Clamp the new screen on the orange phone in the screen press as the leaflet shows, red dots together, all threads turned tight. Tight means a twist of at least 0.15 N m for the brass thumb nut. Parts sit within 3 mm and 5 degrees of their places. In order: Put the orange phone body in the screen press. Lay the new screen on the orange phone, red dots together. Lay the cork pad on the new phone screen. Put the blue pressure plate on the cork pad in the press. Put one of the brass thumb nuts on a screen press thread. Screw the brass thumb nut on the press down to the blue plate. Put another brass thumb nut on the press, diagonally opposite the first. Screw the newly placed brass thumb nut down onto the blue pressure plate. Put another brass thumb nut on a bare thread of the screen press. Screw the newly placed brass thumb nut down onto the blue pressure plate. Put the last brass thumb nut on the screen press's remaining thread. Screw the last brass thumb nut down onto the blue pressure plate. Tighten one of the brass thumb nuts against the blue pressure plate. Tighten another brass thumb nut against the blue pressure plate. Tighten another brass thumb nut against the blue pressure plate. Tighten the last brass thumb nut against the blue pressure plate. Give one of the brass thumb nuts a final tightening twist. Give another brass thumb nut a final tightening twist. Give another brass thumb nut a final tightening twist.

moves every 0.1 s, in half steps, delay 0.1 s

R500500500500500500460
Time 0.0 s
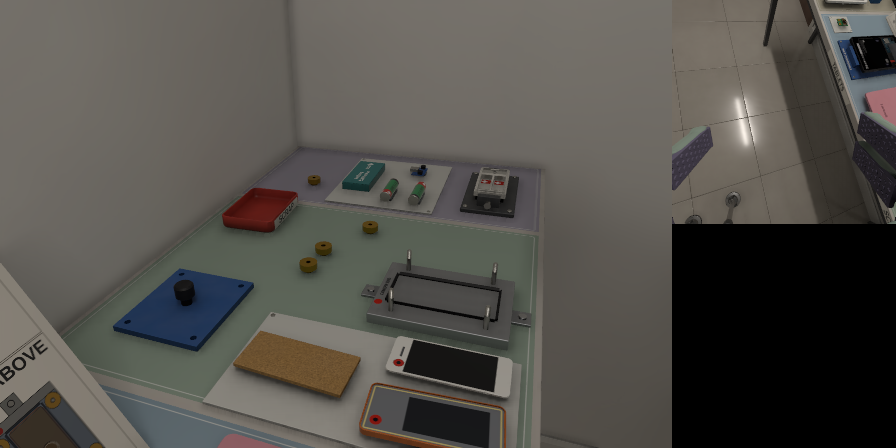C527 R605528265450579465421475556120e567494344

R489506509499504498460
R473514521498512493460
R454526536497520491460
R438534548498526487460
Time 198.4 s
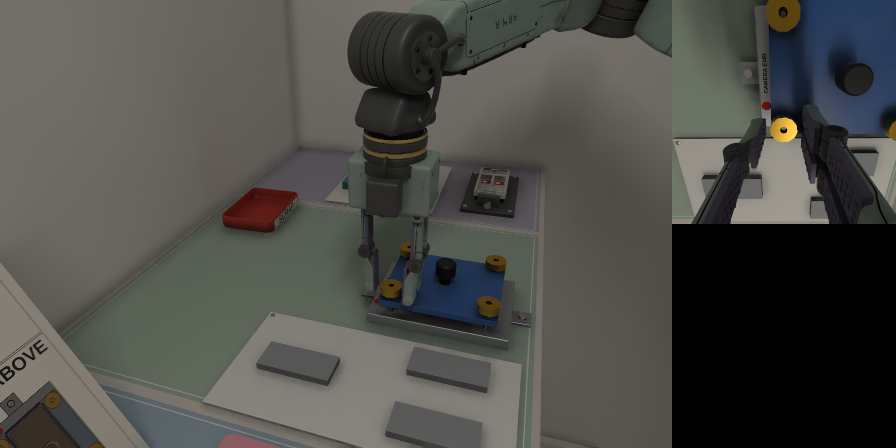C527 R514580372500600500597500474033e587511425

R500500500500378500500
R500500500500378500500
R500500500500378500500
R500500500500378500500
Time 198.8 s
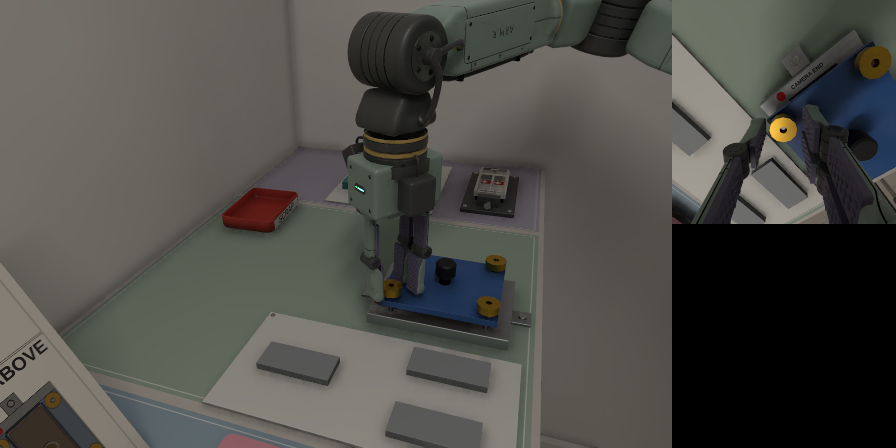C527 R514580372500600500580500560033e586517427

R500500500500380500500
R500500500500378500500
R500500500500376500500
R500500500500378500500
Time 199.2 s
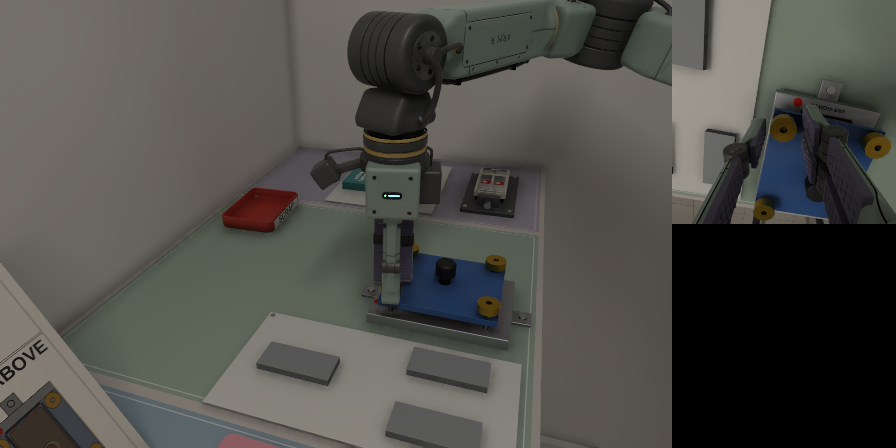C527 R514580372500600500492500600033e586523428

R500500500500378500500
R500502500500378500500
R500500500500376500500
R500500500500378500500
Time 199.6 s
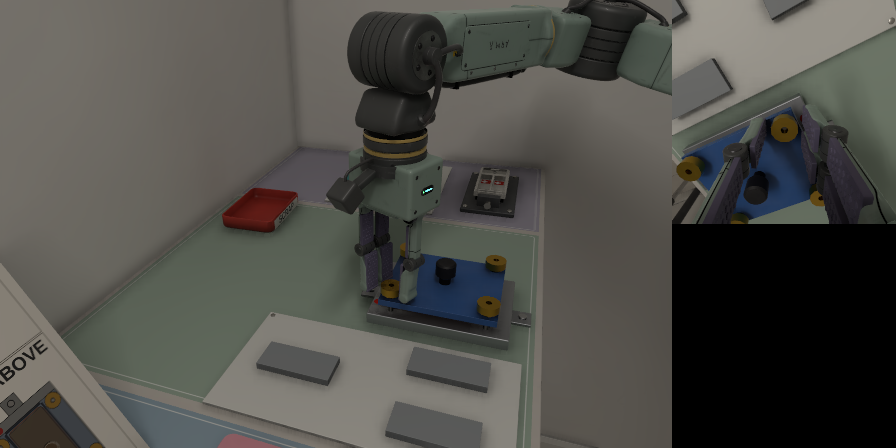C527 R514580372500600500423500564033e585525428

R500500500500376500500
R500500500500378500500e498520501
R500500500500376500500
R500502500500378500500
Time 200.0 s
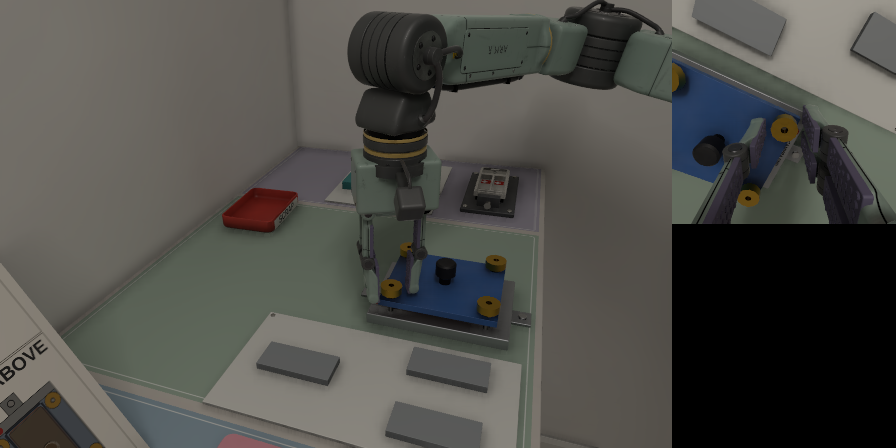C527 R514580372500600500405500469033e584530428

R500500500500380500500
R500500500500378500500
R500500500500378500500
R500500500500376500466
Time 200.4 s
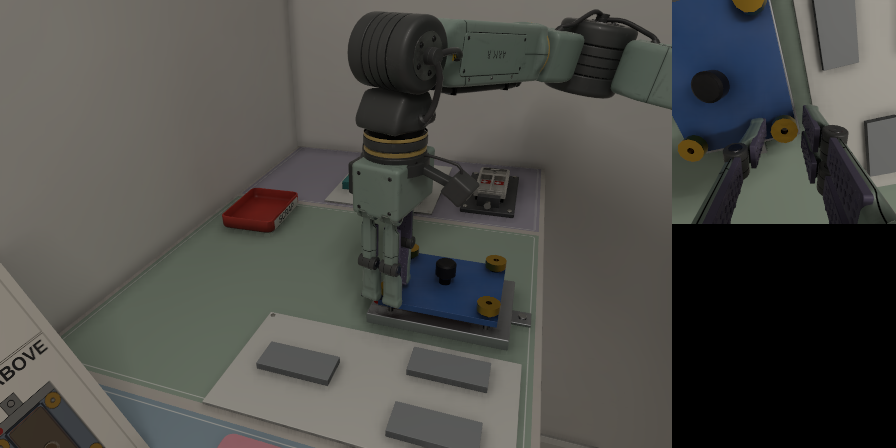C527 R514580372500600500465500406033e584532428

R500500500500410500500
R500500500500458500500
hold
hold
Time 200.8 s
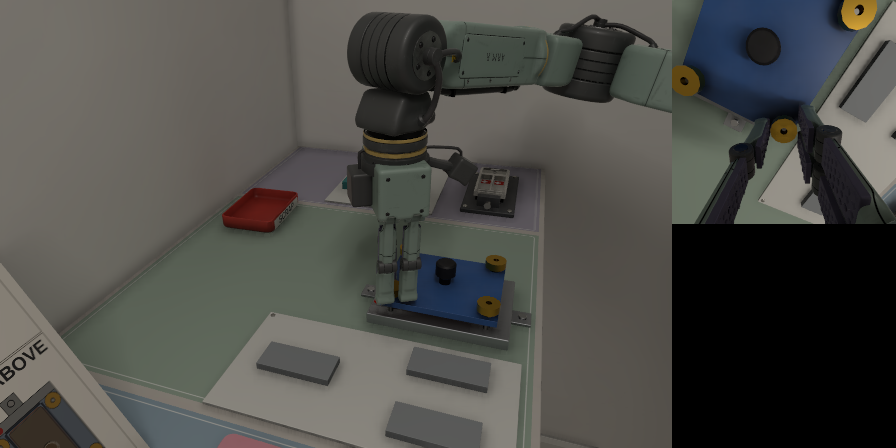C527 R514580372500600500517500401024e584533428

hold
hold
R500500500500532500500
R500500500500580500500
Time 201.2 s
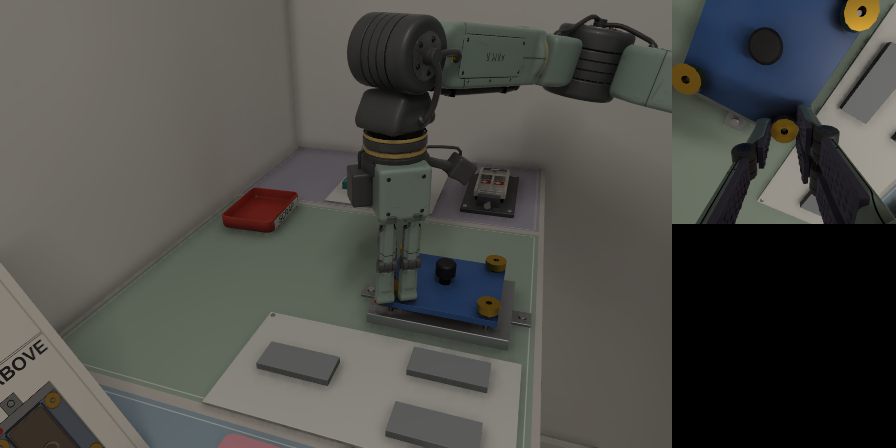C527 R514580372500600500514500401023e584532428

R500500500500612500500e500498500
R500500500500622500500
R500500500500622500500
R500500500500622500500
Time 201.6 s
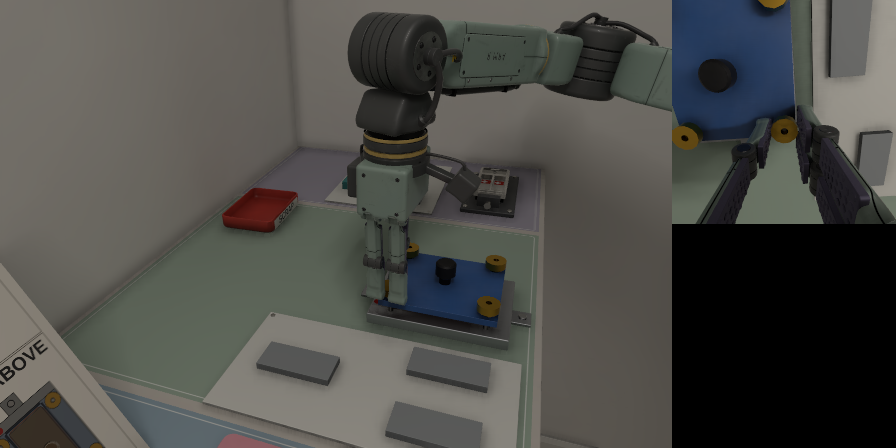C527 R514580372500600500448500415023e584532428

R500500500500620500500
R500500500500624500500
R500498500500622500500
R499498502500622500500
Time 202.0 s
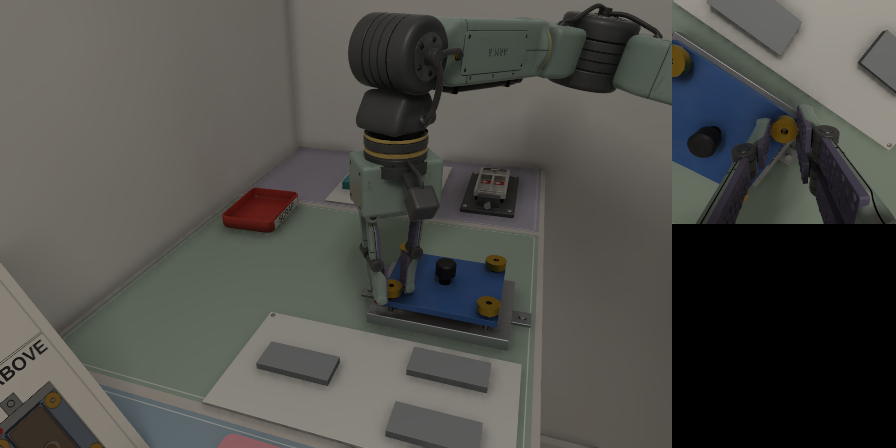C527 R514580372500600500400500498023e585528428

R499498502500624500500
R499498502500622500500
R502498501501622498500
R502498501501622498500e501490498
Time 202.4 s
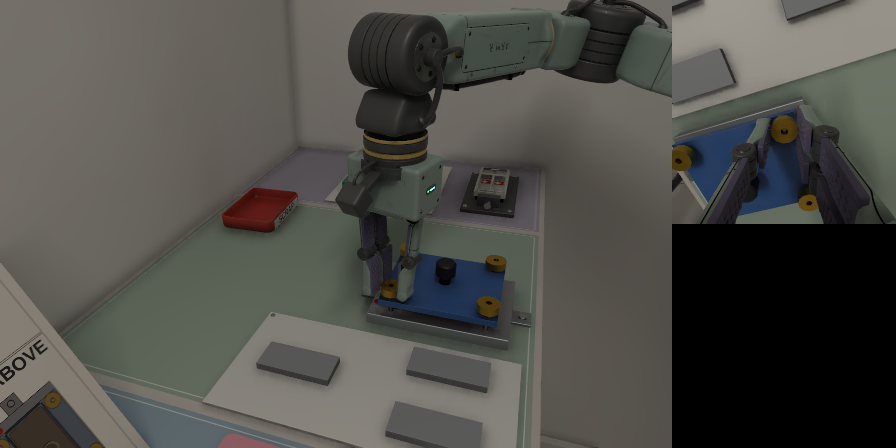C527 R514580372500600500429500570023e585525428

R502498501500624500500
R502498501500624500500
R502498501501598498500
R502498501501568498500
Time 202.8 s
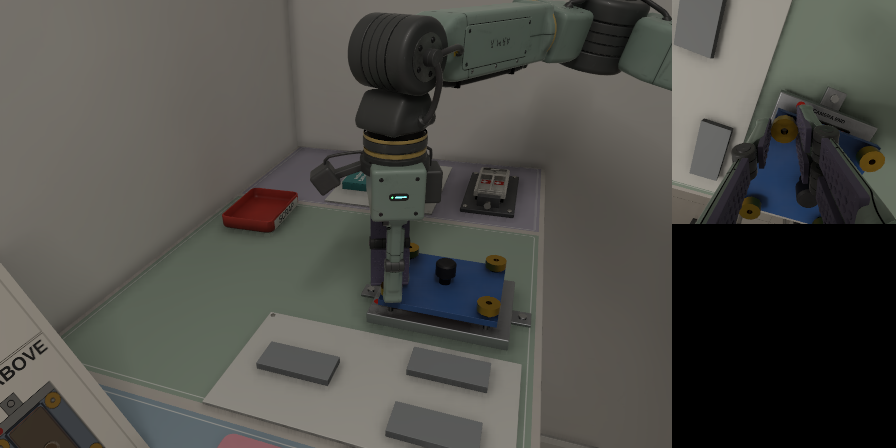C527 R514580372499600500510500600023e586522428

R502498501500546500500
R502498501500542500500
R502498501500540500500
R502498501500538500500
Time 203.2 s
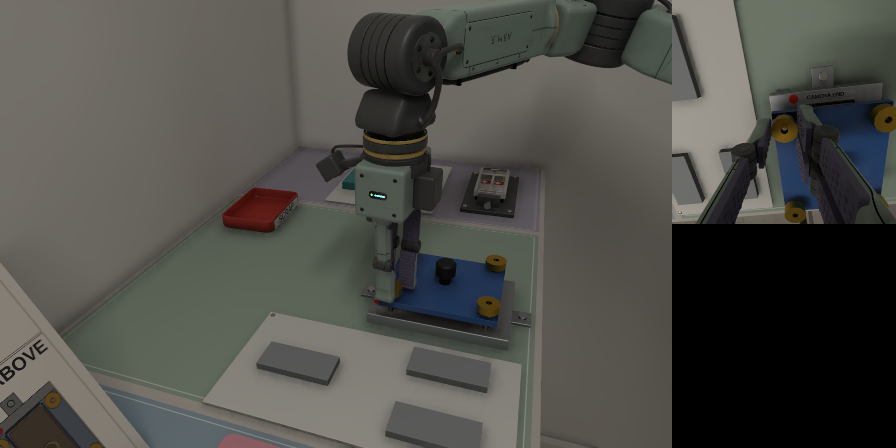C527 R514580372500600500549500587023e586520427

R502498501500540500500
R500498500501540498500
R500498500501538498500
R502498501500538500500
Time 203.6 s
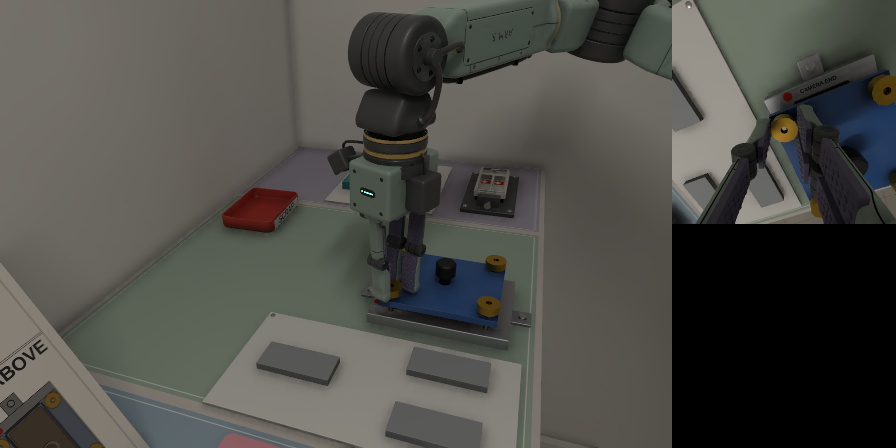C527 R514580372500600500574500568023e586518427

R502500501500540500500
R502500501500540500500
R502500501501540498500
R502500499501540498500
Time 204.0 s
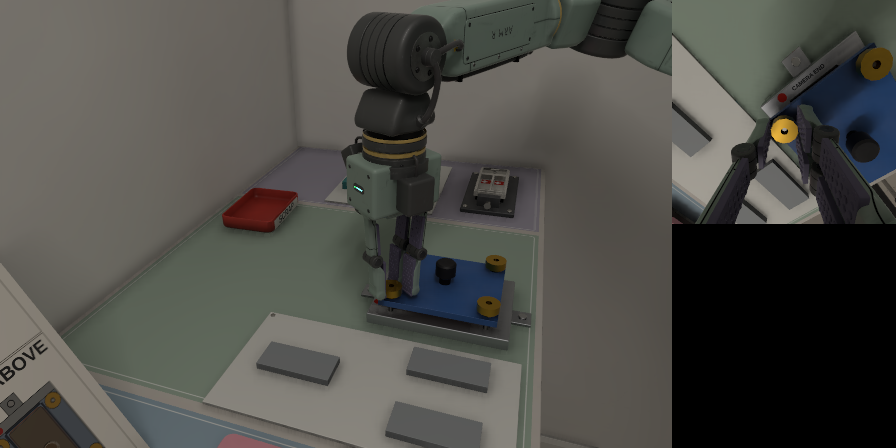C527 R514580372500600500588500548023e587517427

R502500501500540500500
R502500501500538500500
R502500501500538500500
R502500501501540498500
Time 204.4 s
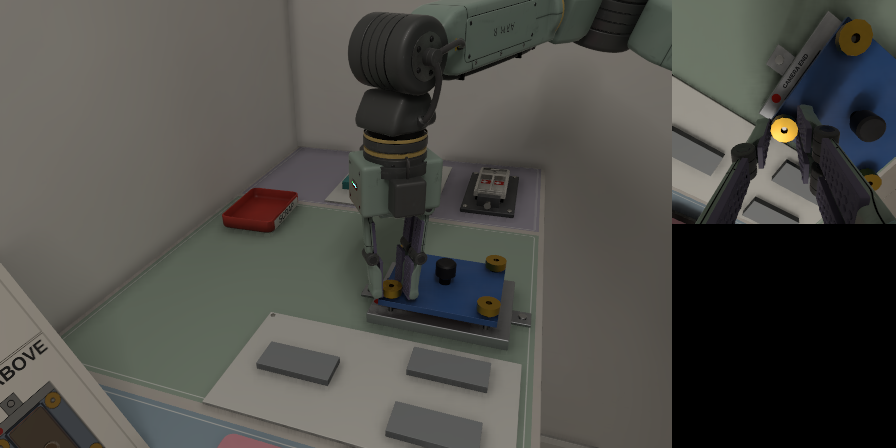C527 R514580372500600500598500518023e587514426

R502500501501540498500
R502500501501538498500
R502500499500528500500
R502500499500514500500
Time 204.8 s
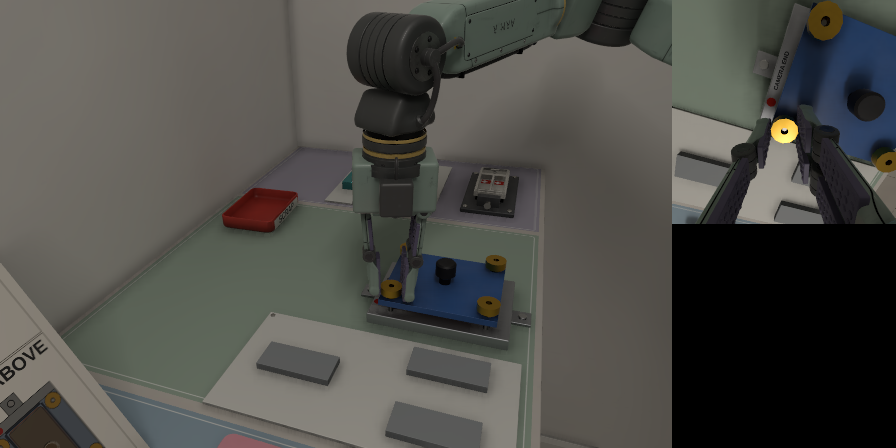C527 R514580373500600500600500490023e587512425

hold
hold
R502498499501514498500
R502498499501526498500e497500497
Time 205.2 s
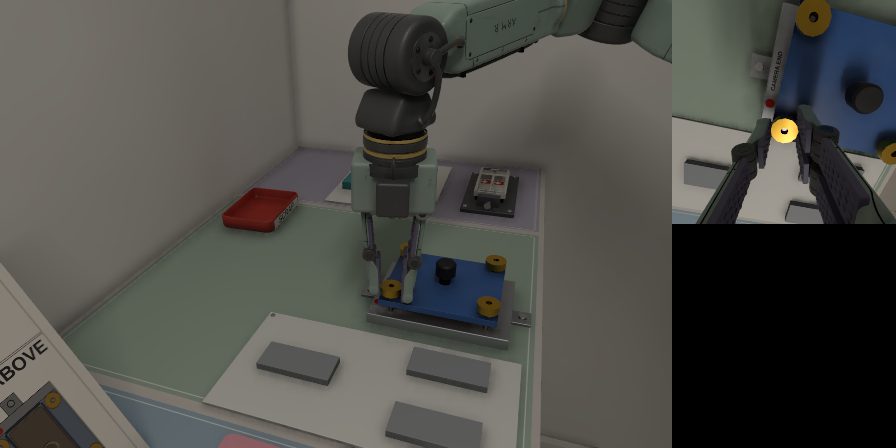C527 R514580372500600500599500486023e587512425

R502500501500532500500
R502500501498532499500
R500500500500490500500
hold
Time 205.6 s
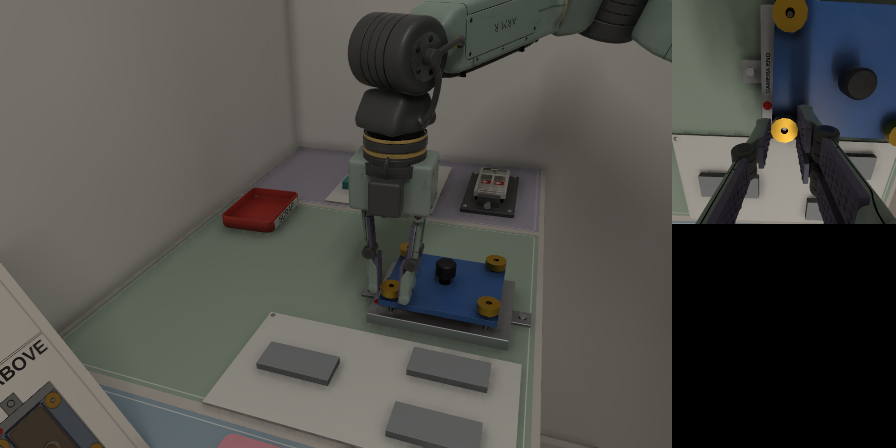C527 R514580372500600500594500466023e587512425

hold
hold
hold
R500500500500498500512
hold
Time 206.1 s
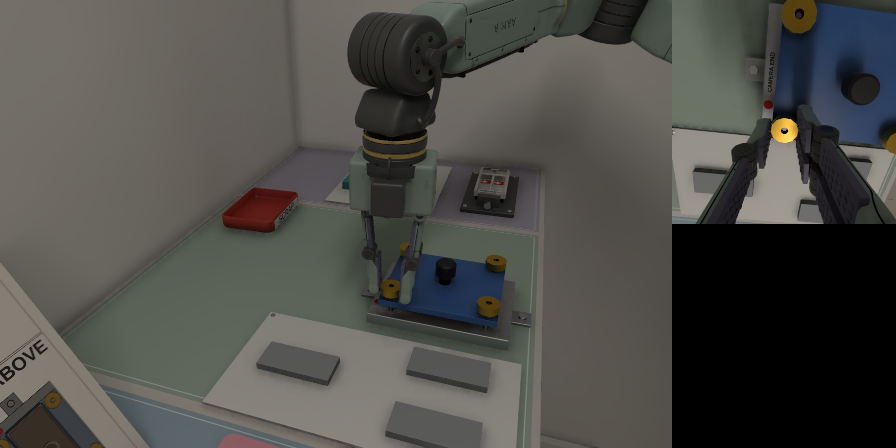C527 R514580372500600500597500476023e587512425

hold
hold
hold
hold
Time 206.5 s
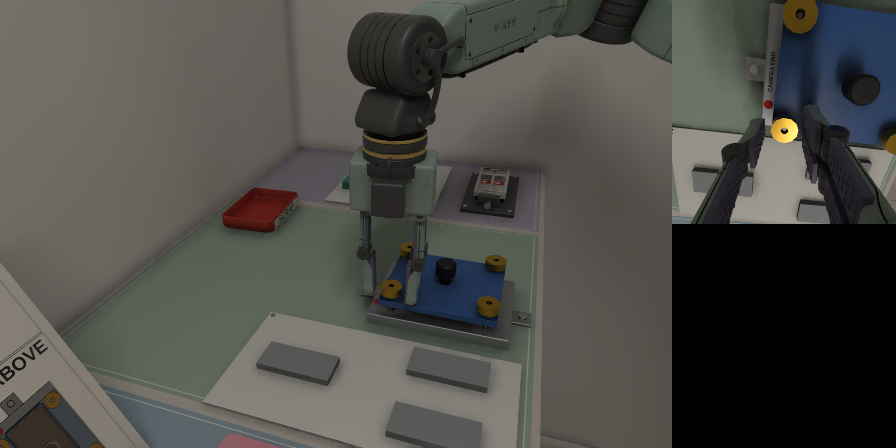C527 R514580372500600500597500476035e587512425

R500488500
R501464502500498500500
R502452507500488500500
R506460514500476500500
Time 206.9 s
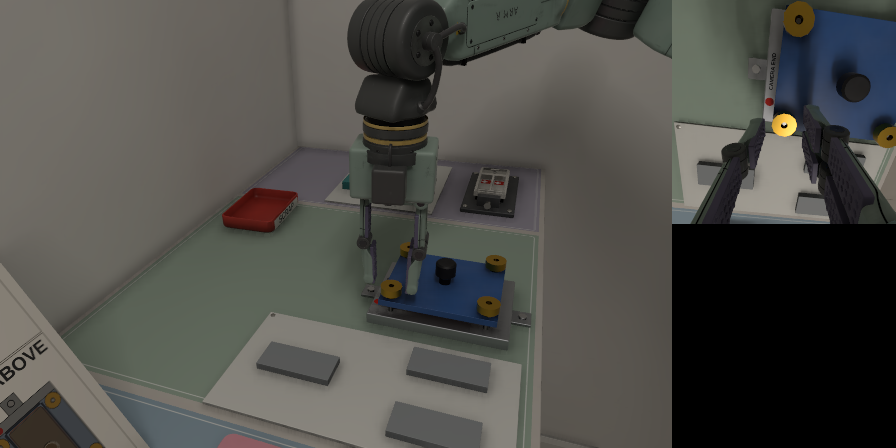C527 R514575373500600500598501478035e588511425

R509476519501466498500
R508488521501464498500
R506494521500462500500
R508498521500462500500
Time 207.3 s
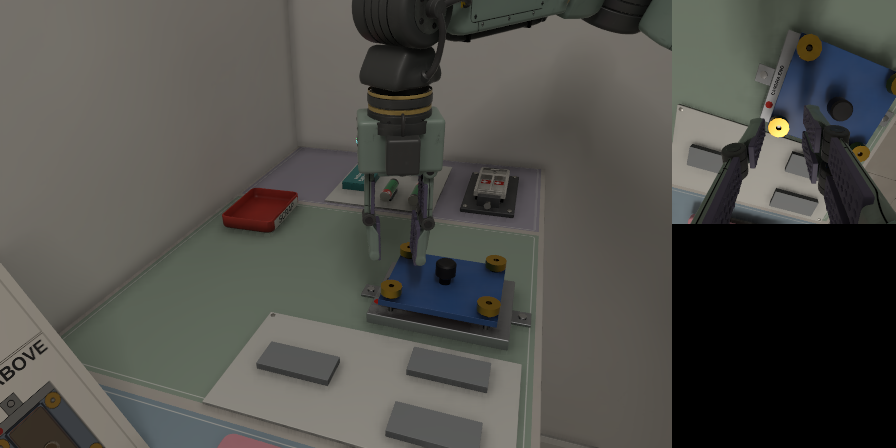C527 R516570377500600500600500506035e591510427

R508500521500464500500
R508502521500462500500
R508500523500462500500
R508500523500464500500
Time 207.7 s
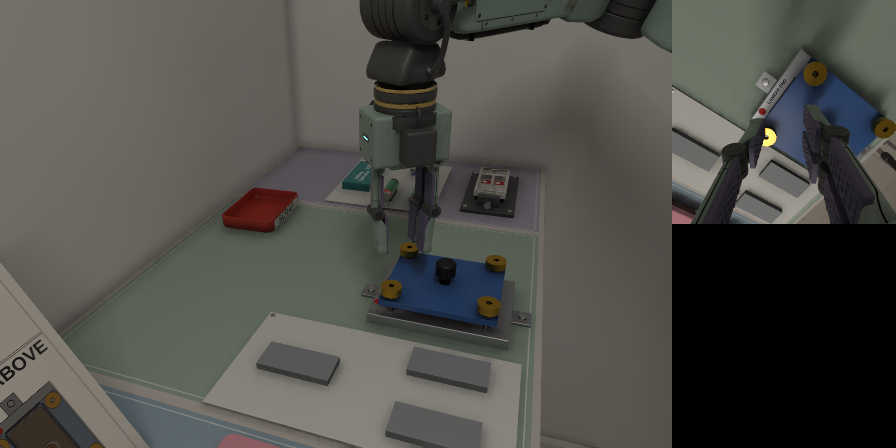C527 R518570382500600500594500533035e594512430

R508500521500462500500
R508500521500462500500
R508500521500464500500
R508500521500464500500
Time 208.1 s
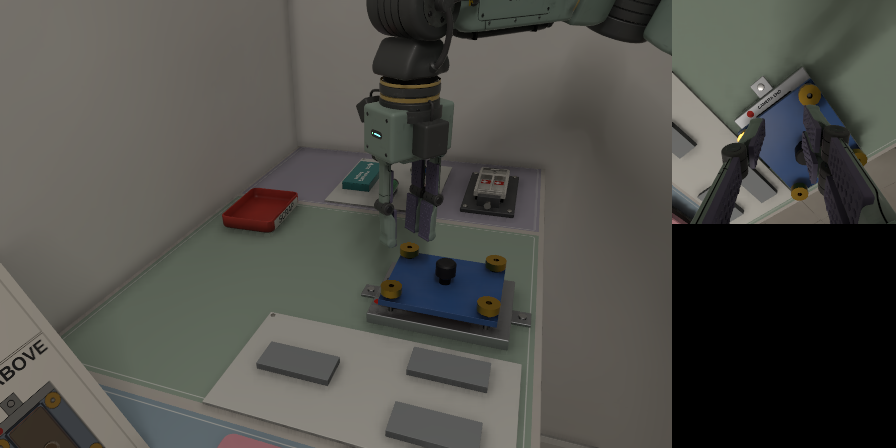C527 R519570387500600500582500558035e597514433

R508502523501462498500
R508506521501462498500
R508512521500462500500
R508520521500464500500
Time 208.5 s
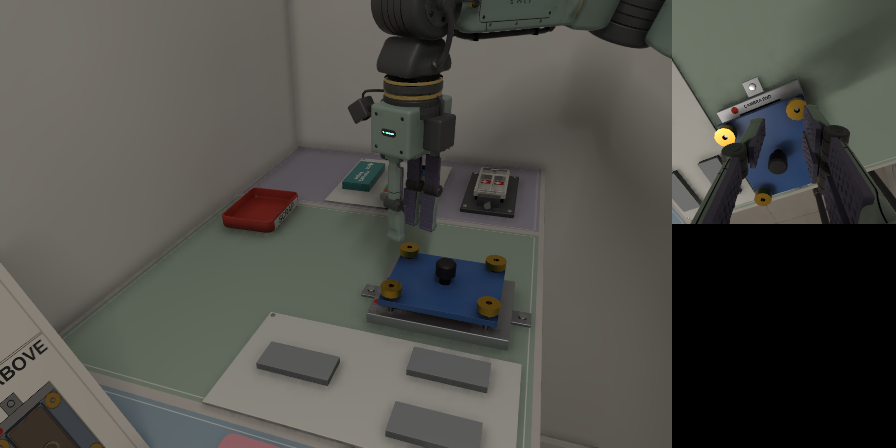C527 R521571391500600500565500576035e599515435

R507532519500470500500
R503544511500482500500
R501540504500492500497
R502522501
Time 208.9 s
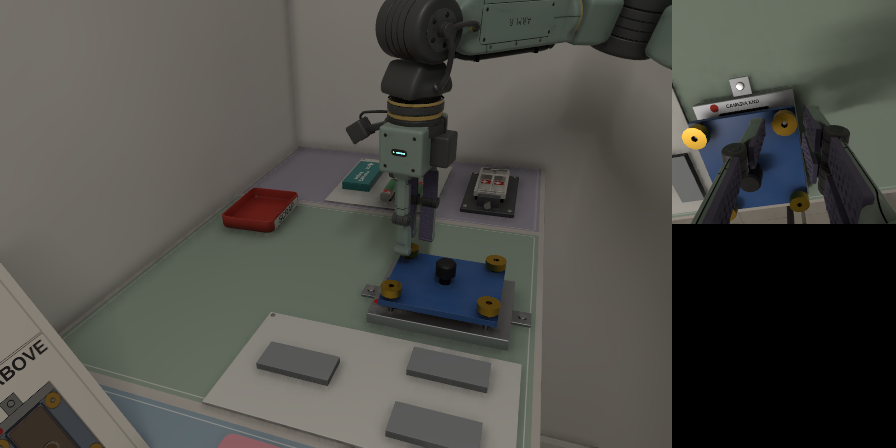C527 R522579394500600500550500587035e601521438

R502506501500500500465
R500500500
hold
hold
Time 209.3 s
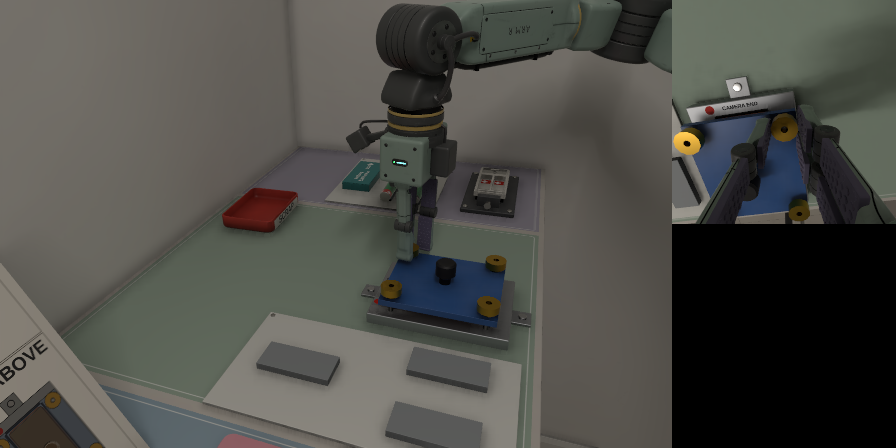C527 R522580394500600500550500587024e601521438

hold
hold
R499500502500506500500
R499500502500522500500e500500500
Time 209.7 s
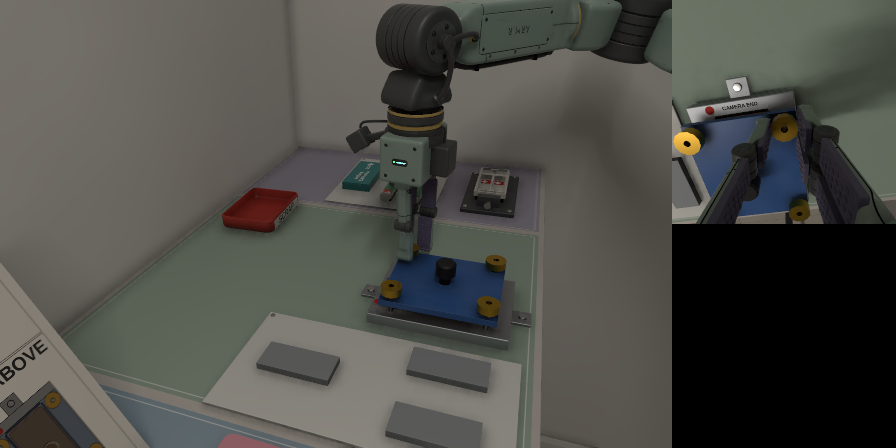C527 R522580394500600500551500586023e601521438

R499500502502534501500
R502500501502538501500
R502500501500540500500
R502500501500540500500
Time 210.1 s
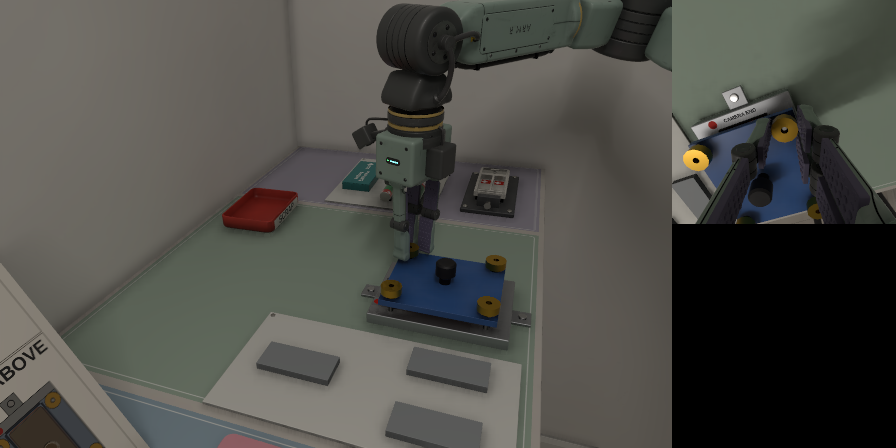C527 R522580394500600500571500570023e601520438

R502500501501542498500
R502500501501540498500
R502498501500540500500
R502498501500540500500
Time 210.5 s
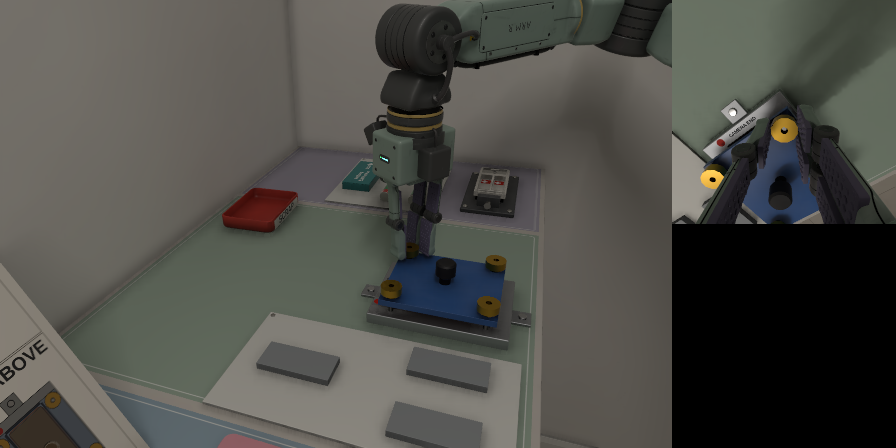C527 R522580394500600500586500550023e601519437

R502500501501540498500e500498500
R502500501501542498500
R502500499500542500500
R502500499500542500500
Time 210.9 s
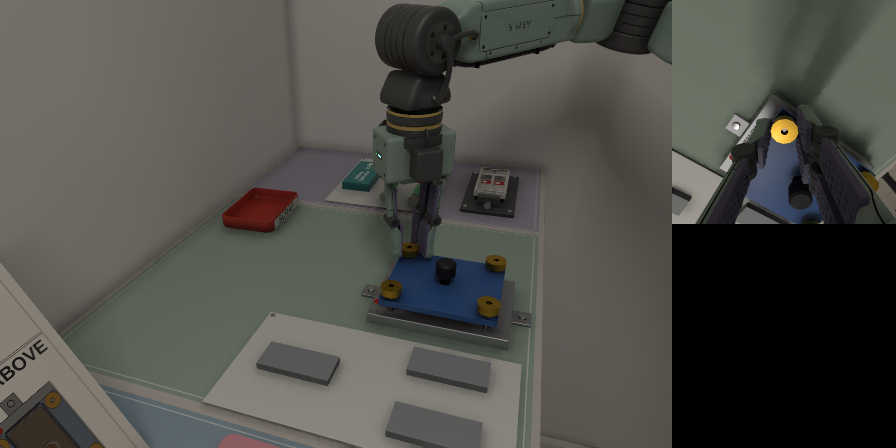C527 R522580394500600501597500524023e601518437

R502500499501540498500
R502498501499540498500
R502498501498540499500
R502498501500540500500
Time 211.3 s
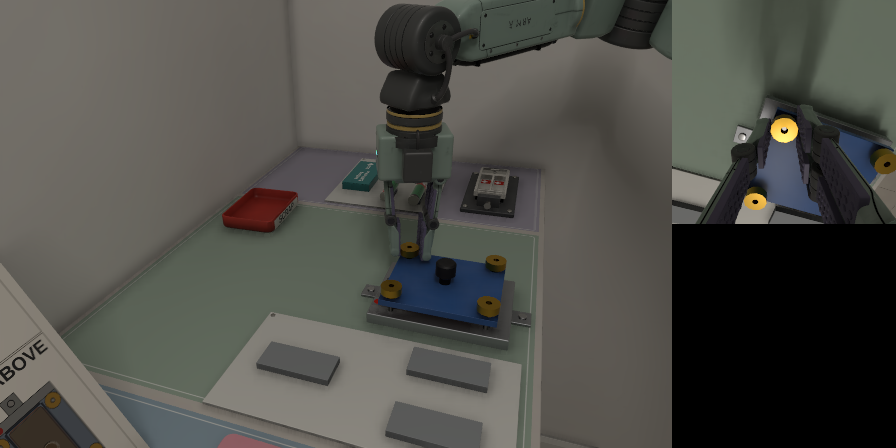C527 R522580394500600500600500495023e601516436

R502500499500532500500
R502500499501518498500
hold
hold
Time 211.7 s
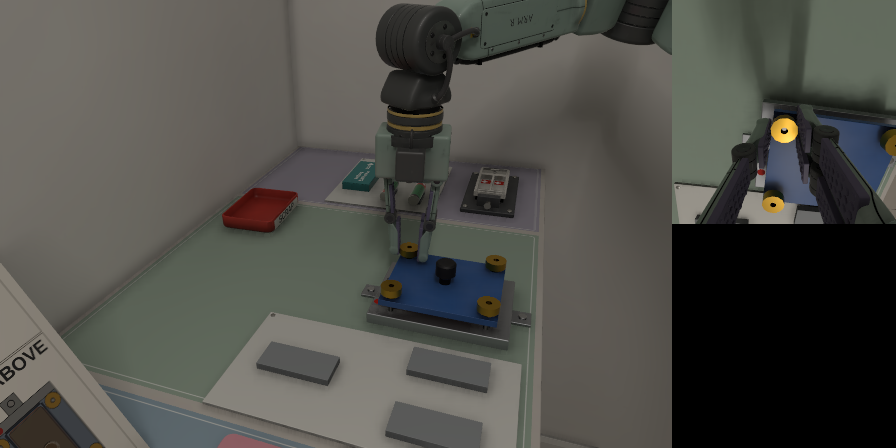C527 R522580394500600500597500477023e602514436

hold
hold
R502500499500514500500
R502500499500528500500
R500500500500496500500
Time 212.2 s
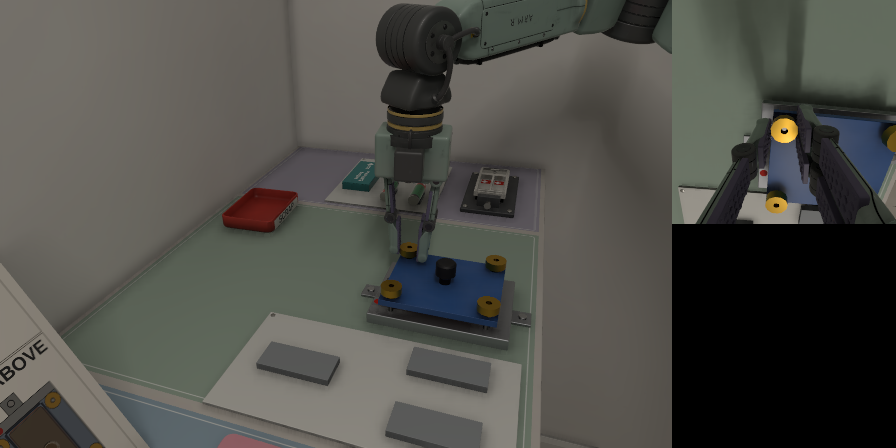C527 R522580394500600500595501468023e602514436

hold
hold
hold
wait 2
R500500500500500500512
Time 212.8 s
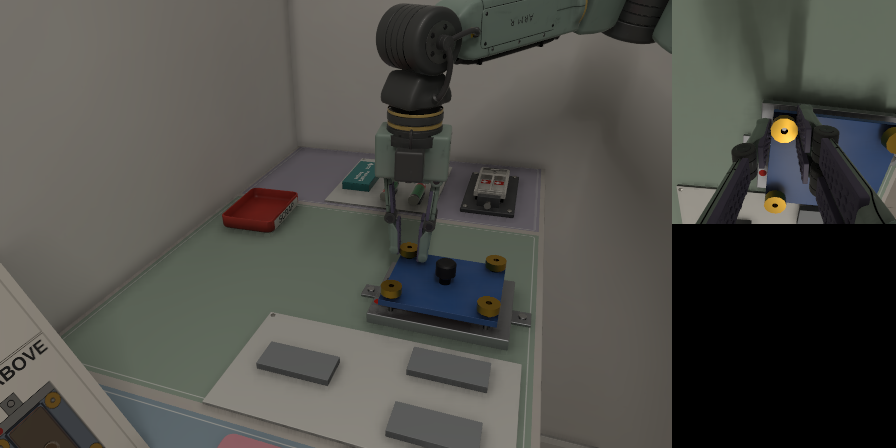C527 R522580394500600500597500475023e602514436

hold
hold
hold
R500496500
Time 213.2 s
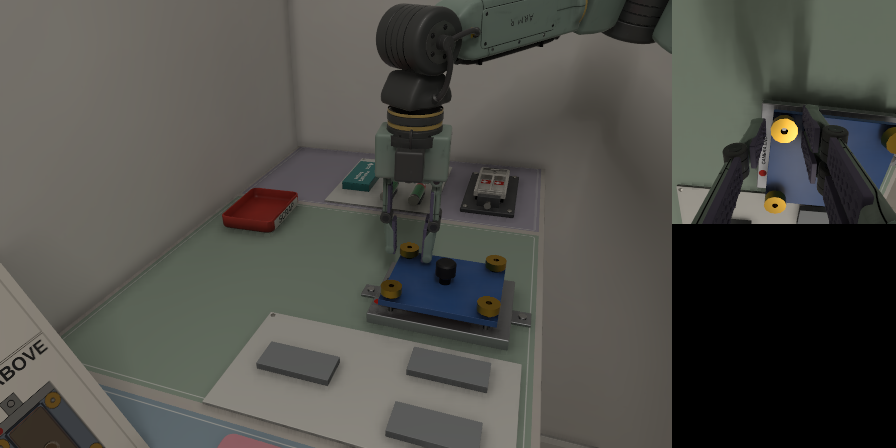C527 R522580394500600500597500475035e602514436

R500474500500496500500
R500450500500488500500
R497448497500454500500
R495466494500416500500
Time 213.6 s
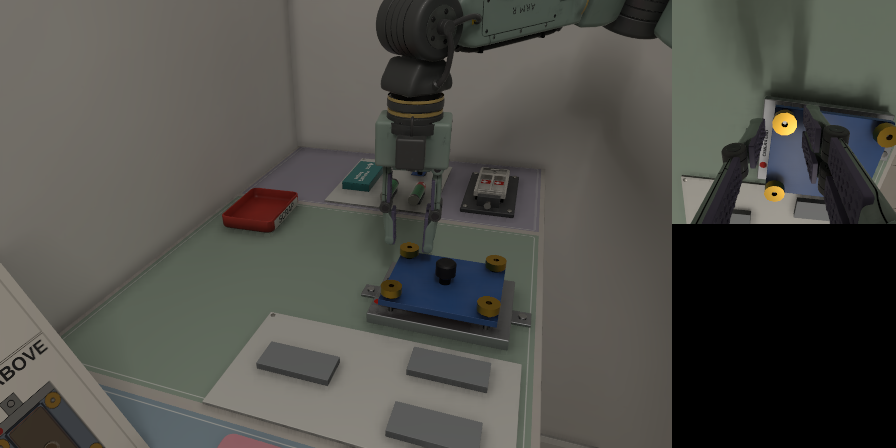C527 R522573394500600500598501483035e602511435

R511484491501396498500
R534496485501392498500
R563500477500396500500e531524524
R588502470500400500500e549524531
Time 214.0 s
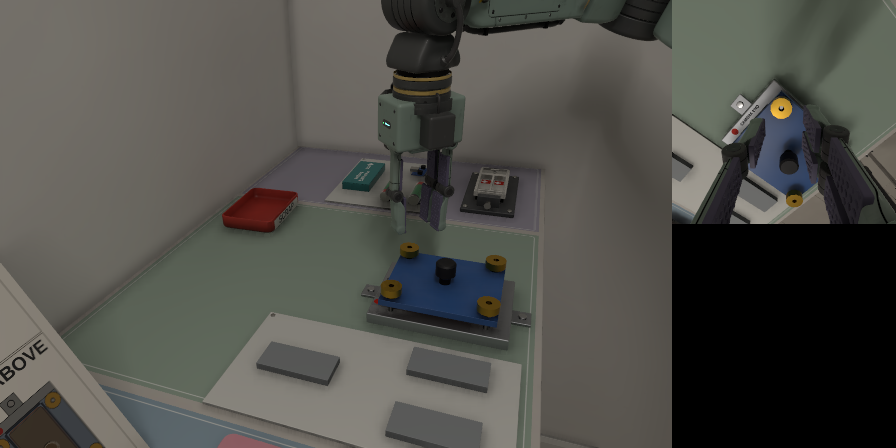C527 R526570391500600500584500555035e605515438

R599512469498410499500e552528530
R596526470499420498500
R564542481499450498500
R528550492501478498497
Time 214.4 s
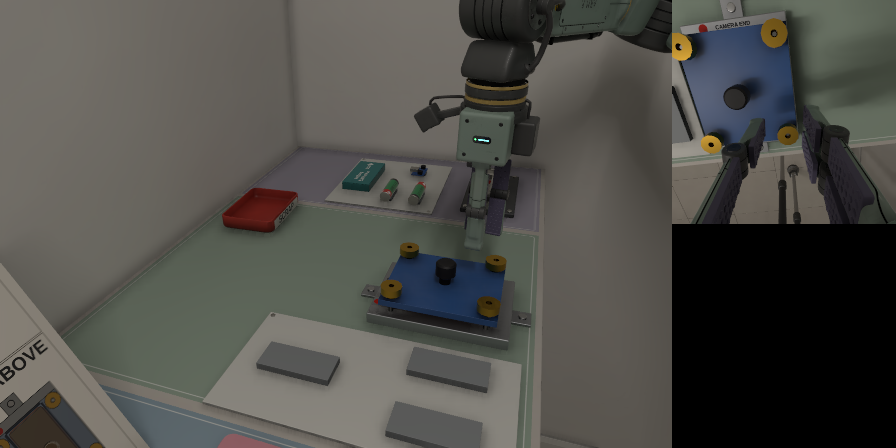C527 R546574385499600500536500593035e615521444

R505536497501494498497
R501516498498500499465
R500502500
hold
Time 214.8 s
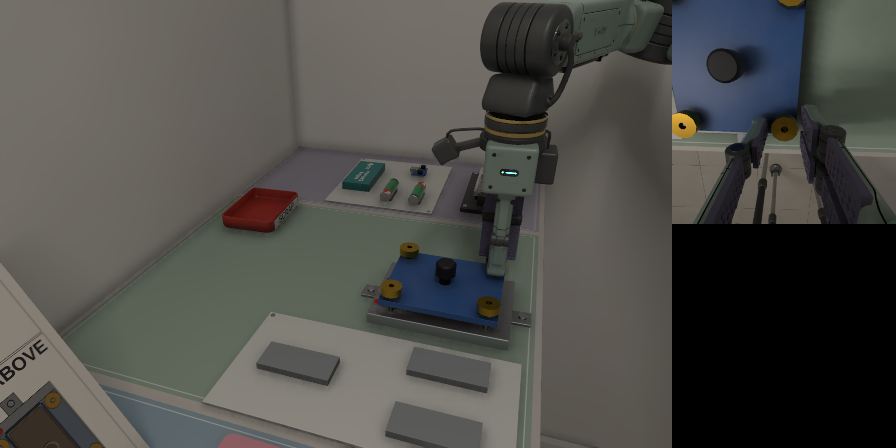C527 R547580384500600500532500595025e615524444

hold
hold
hold
R500500500500502500500
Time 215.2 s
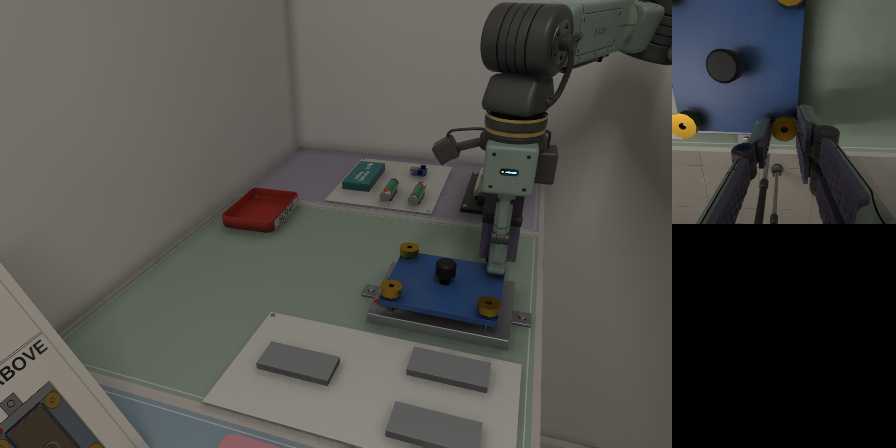C527 R547580384500600500532500595023e615524444

R500500500500514500500
R500500500500530500500
R500500500500538500500
R500500500500540500500
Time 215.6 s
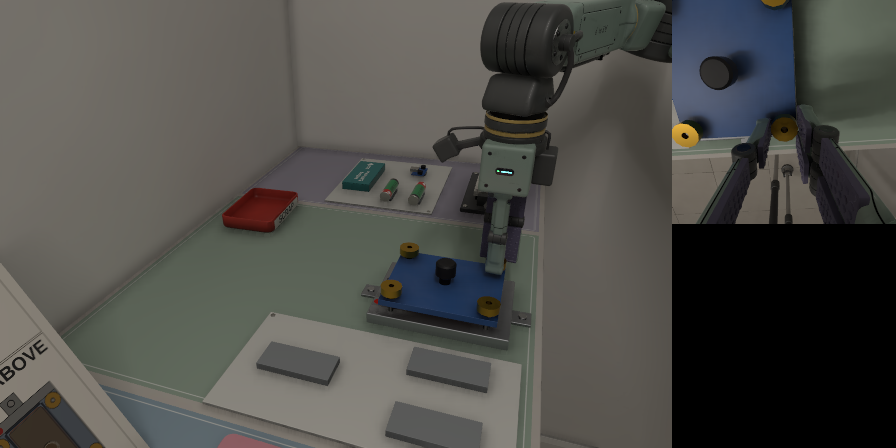C527 R547580385500600500548500588023e615522444

R500500500501540498500
R502500501501540498500
R502500501500540500500
R502500501500540500500
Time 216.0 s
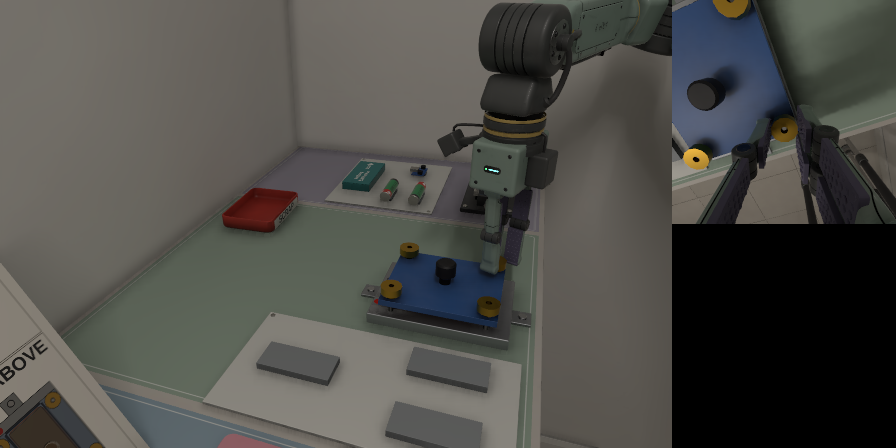C527 R547580385500600500571500571023e616519444

R502500501500538500500
R502500499500540500500e501494498
R502500499501540498500
R502500499501542498500
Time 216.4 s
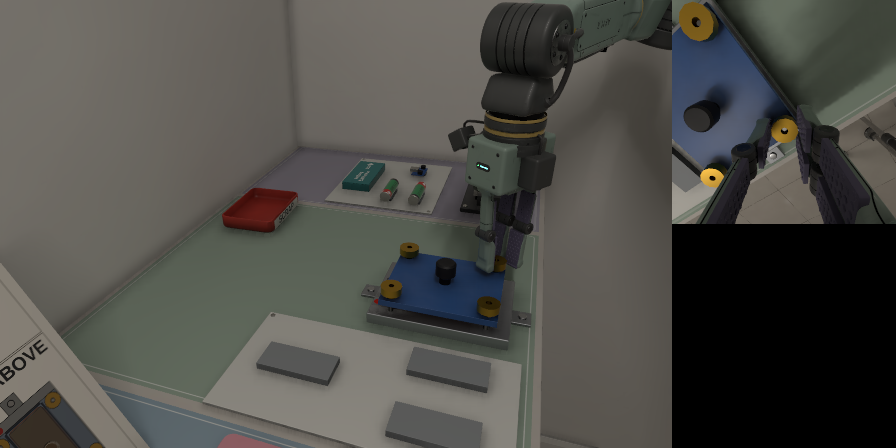C527 R547580385500600500587500548023e616518443

R502500499500540500500
R502500501500538500500
R502500501500540500500
R502500501500540500500
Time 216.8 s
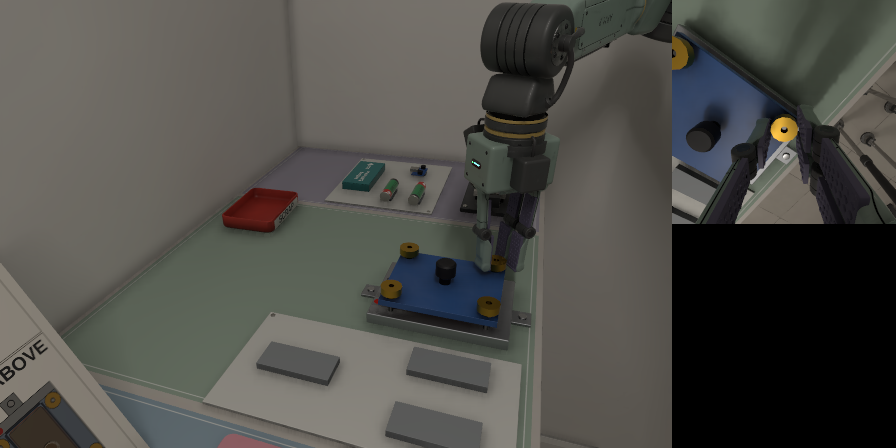C527 R547580385499600500598500521023e617515443

R502500501501540498500
R502500501499538498500
R502500499498526499500
R502500499500510500500
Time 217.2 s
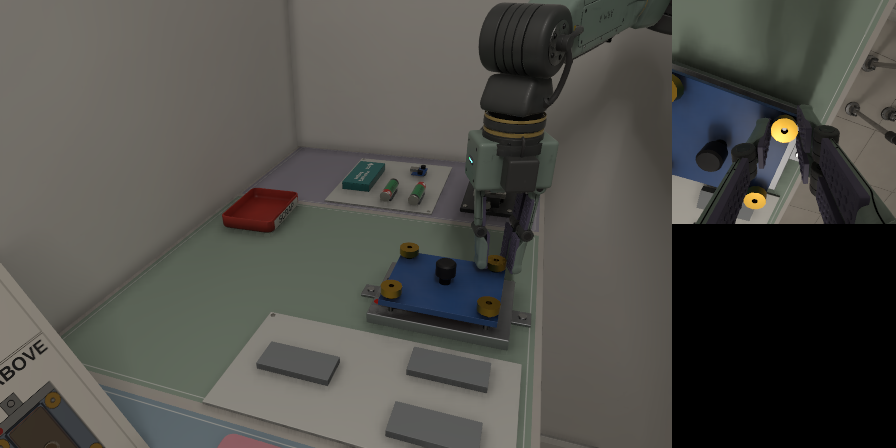C527 R547580385500600500600500498023e617513442

hold
hold
R502500499500512500500
R502500499500526500500
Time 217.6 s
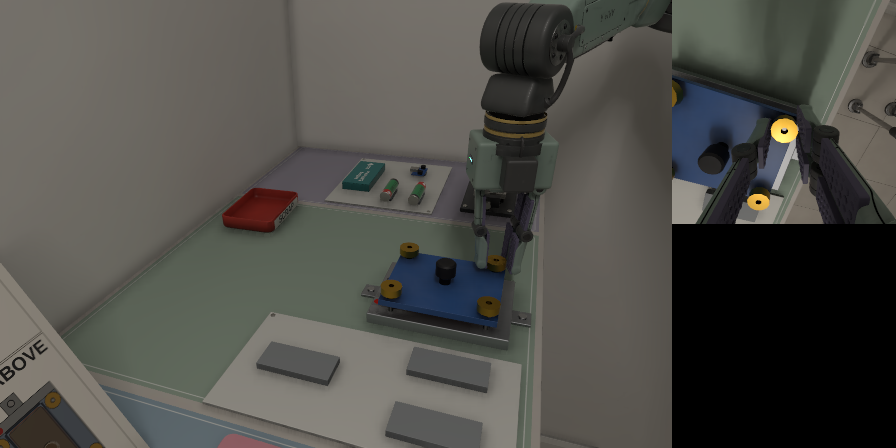C527 R547580385500600500600500495023e617512442

R500500500500500500500
hold
hold
hold
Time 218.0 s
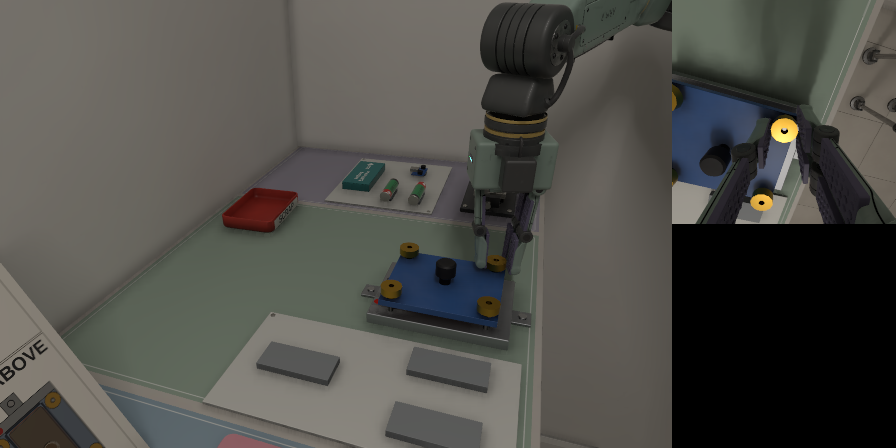C527 R547580385499600500600501492023e617512442

hold
hold
R500500500500500500512
hold
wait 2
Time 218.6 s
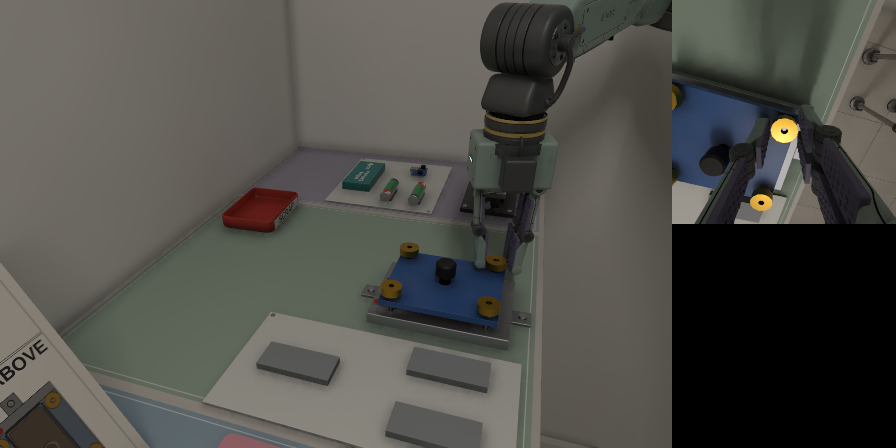C527 R547580385499600500600501492029e617512442

hold
R500484500500498500500
R501460498500494500500
R496450486500470500500
